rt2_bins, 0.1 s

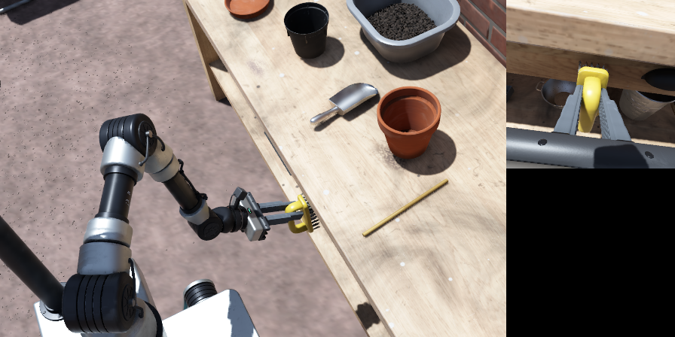R 506 263 56, 86 1 -51, 1 -100 -1, 26. Camera 236 -700 1643, 12 58 -80, 90 -40 -16

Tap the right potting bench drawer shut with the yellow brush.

0 128 128 128 128 128 128 255
